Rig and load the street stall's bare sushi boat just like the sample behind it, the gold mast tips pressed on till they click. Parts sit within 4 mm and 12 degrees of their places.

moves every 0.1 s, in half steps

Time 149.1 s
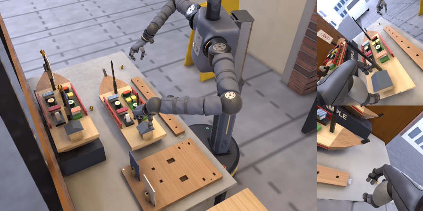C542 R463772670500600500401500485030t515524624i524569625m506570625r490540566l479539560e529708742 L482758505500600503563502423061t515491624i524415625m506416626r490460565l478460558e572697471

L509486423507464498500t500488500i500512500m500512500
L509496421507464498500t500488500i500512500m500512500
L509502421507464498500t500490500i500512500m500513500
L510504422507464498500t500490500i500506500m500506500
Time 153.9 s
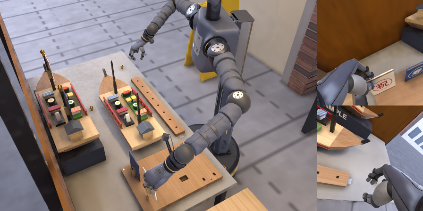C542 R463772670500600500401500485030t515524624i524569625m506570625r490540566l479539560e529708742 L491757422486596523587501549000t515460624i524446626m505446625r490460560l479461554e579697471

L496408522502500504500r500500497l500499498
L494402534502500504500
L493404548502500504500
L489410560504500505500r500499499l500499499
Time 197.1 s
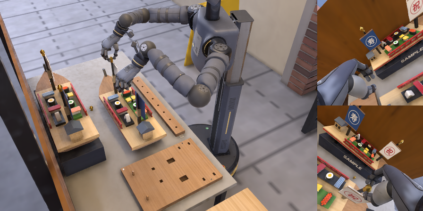C542 R433725598495600502413497451021t515527625i524562625m506564626r490541559l478541553e475704684 L459717520492600498587508549013t515467624i524439625m506439625r490460566l479461559e540693478

Rt500497500m500505500r500499503l501498503
Rt500499500r500498503l500499503
R500500500t500501500r499501504l500500503
Rr499501504l500500503
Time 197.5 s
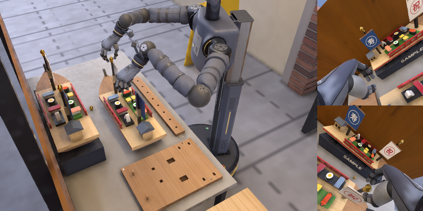C542 R433725598495600502413497451028t515525625i524568625m506568626r490540563l478540556e475704684 L459717520492600498587508549013t515467624i524439625m506439625r490460566l479461559e540693478

R500492500l500500502
R500474500r500500502l500500502
R502456504500502500500r500500502l500500501
R507446511500504500500
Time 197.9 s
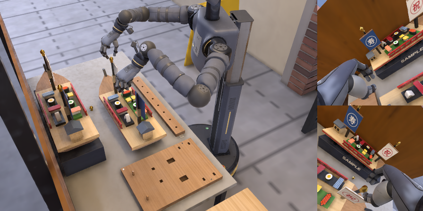C542 R433720598495600502413497452028t515525625i524568625m506568626r490540565l478540558e474701683 L459717520492600498587508549013t515467624i524439625m506439625r490460566l479461559e540693478

R514444521500506500500
R526454541498508499500l501499501
R538466562498510499500t500499500i500501500m500501500
R547480577500512497500
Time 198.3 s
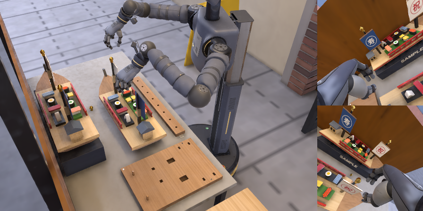C542 R440710609496600501409497458028t515525625i524568625m506569626r490540566l479539560e476697689 L459717520492600498587508549013t515467624i524439625m506439625r490460566l479461559e540693478

R552488583500512497500e525492572
R553498585500512497500
R551502588500512497500
R548506591500512497500
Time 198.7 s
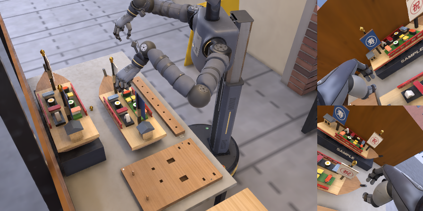C542 R450709625497600501406497465030t515525625i524569625m506569626r490540566l479539560e482697705 L459717520492600498587508549013t515467624i524439625m506439625r490460566l479461559e540693478

R544506593500512497500
R538506595500512497500
R532508596500514497500
R528508598500512497500
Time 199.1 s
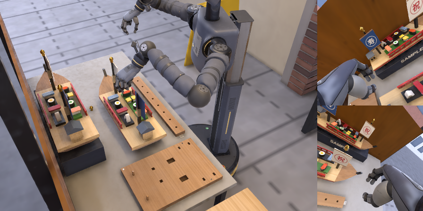C542 R459711648498600500403498476030t515525625i524569625m506569626r490540566l479539560e496699723 L459717520492600498587508549013t515467624i524439625m506439625r490460566l479461559e540693478

R521506597500512497500
R516506591500512497500
R510506579500510497500
R506504558501506498500e561486535
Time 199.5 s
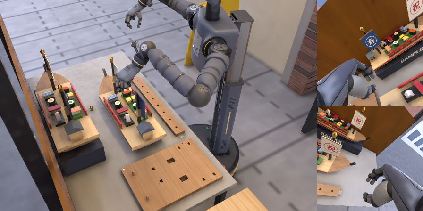C542 R462712667500600500401500484030t515525625i524569625m506569626r490540566l479539560e514699737 L459716520492600498587508549013t515467624i524439625m506439625r490460566l479461559e540693478

R503502535501504498500
R501502516
hold
hold
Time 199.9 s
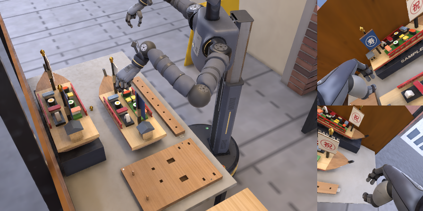C542 R463712670500600500401500485030t515525625i524569625m506569626r490540566l479539560e520697740 L459717520492600498587508549013t515467624i524439625m506439625r490460566l479461559e540693478

hold
B503500500
B513500500
B528500500
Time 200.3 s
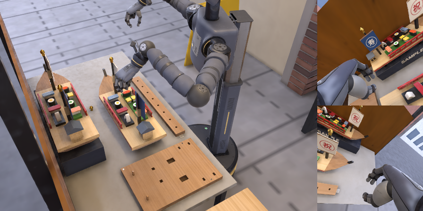C542 R461712670500600500401500485030t515525625i524569625m506569626r490540566l479539560e517697740 L457716520491600498587509549013t515467624i524439625m506439625r490460566l479461559e538693477

B542500500
B551500499
B553500499
B549500499
